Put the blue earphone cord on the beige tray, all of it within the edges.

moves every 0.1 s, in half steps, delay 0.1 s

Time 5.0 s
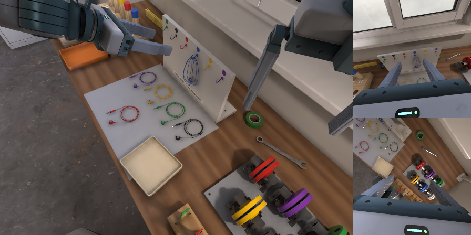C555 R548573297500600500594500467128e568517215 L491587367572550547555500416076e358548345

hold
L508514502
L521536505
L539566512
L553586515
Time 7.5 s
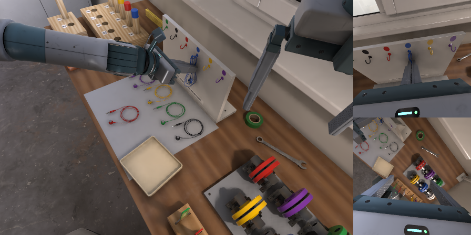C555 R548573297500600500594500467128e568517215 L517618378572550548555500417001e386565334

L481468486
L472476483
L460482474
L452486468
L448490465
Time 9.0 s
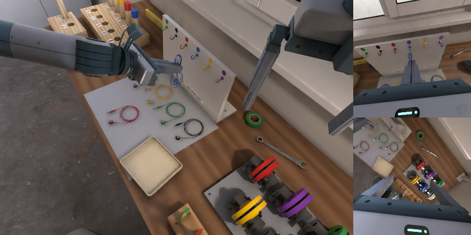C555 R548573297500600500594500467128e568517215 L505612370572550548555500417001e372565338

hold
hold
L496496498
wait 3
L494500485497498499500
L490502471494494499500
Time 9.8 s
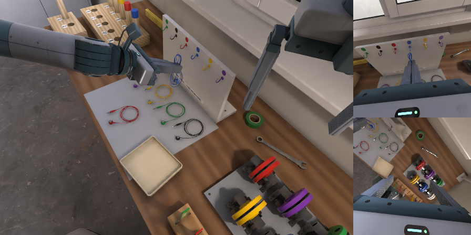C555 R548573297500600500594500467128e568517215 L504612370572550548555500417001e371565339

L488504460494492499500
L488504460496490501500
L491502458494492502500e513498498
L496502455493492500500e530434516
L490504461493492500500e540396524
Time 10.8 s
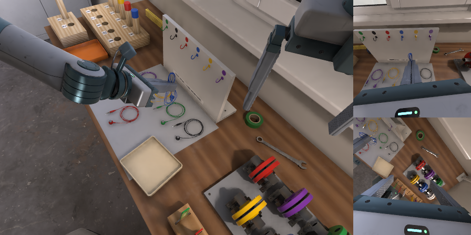C555 R548573297500600500594500467128e568517215 L500615350564556553567492427001e378556340

L466526371479470502500
L467532373479472502500
L468540374479472502500e560550457
L469546376481472503500e576520458
L470550380481472503500e588488462
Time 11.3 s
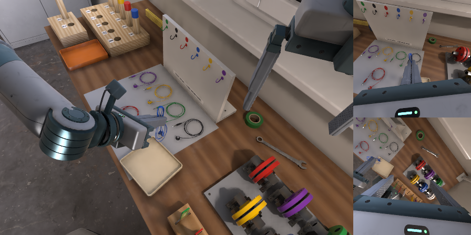C555 R548573296500600500594500467128e568517215 L493621324552565556581483444001e388566333

L471550389482474505500e585484462
L476540410485480503500e563500465
L481528433489486502500e544504473
L487514463494492502500e525502483
L493506483e514496493
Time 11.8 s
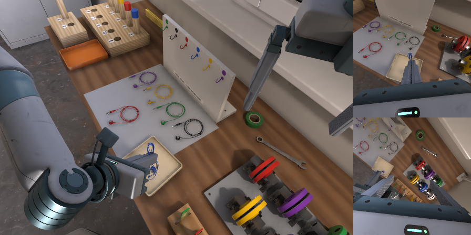C555 R548573296500600500594500467128e568517215 L488631301541573555590479462001e404566325

L497500495498498501500
hold
hold
L497510499494502499500
L498524501487504499500
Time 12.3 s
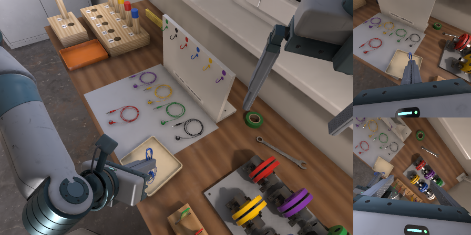C555 R548573297500600500594500467128e568517215 L487632300539574555591479463001e405565324

L499540503476506497500
L501548509469508497500
L503544515463508496500
L505534521461506495500
L504526524459506494500
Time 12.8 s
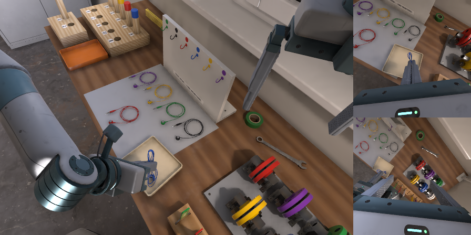C555 R548573297500600500594500467128e568517215 L488641302543582538589470464001e393569329

L504522527461506495500
L502522525463504496500
L504520524465504495500
L503522522468502495500
L503520522471502496500
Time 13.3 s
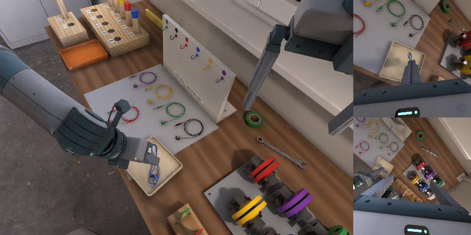C555 R548573297500600500594500467128e568517215 L489646307545588515587460471001e383569333

L502518518476502497500
L500514514481502496531
L500506507
hold
L498498501
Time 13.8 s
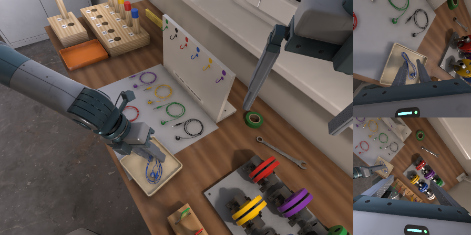C555 R548573297500600500594500467128e568517215 L490650310548588498585453477032e378570335

L497496499
L493490500
L488480501
L481466501
L475450502500500500540
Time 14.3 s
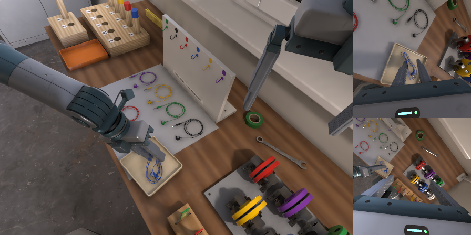C555 R548573297500600500594500467128e568517215 L489648311548588498585453477032e376569336

L475428510500500500540
L477410520500500500540
L480396528498500501512
L484390533
L486406529
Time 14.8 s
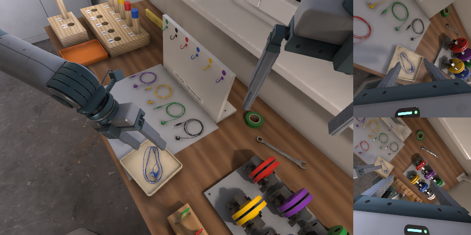C555 R548573297500600500594500467128e568517215 L485634314548588498585453478080e372560340

L490428521500500500500
L492460510
L495480503
hold
hold
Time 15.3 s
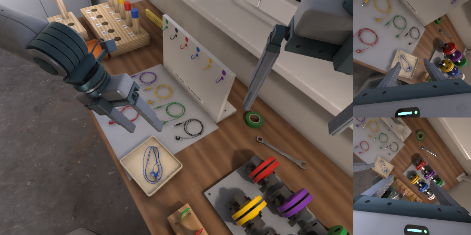C555 R548573297500600500594500467128e568517215 L483620318547588498586453478080e369550343

hold
hold
hold
hold
hold
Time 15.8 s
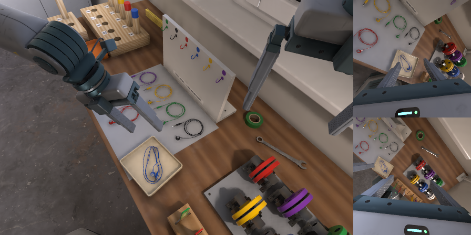C555 R548573297500600500594500467128e568517215 L483620318547588498586453478080e369550343

hold
hold
hold
hold
hold
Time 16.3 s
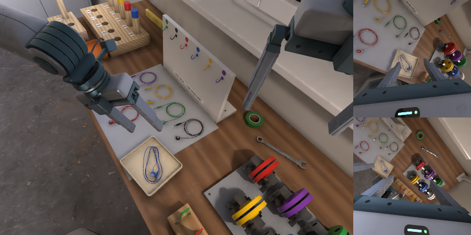C555 R548573297500600500594500467128e568517215 L483620318547588498586453478080e369550343

hold
hold
hold
hold
hold
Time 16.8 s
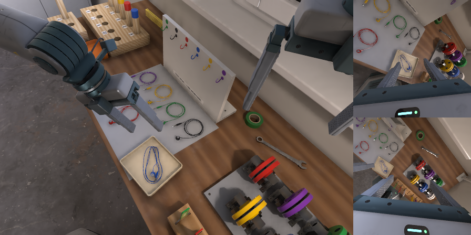C555 R548573297500600500594500467128e568517215 L483620318547588498586453478080e369550343

done
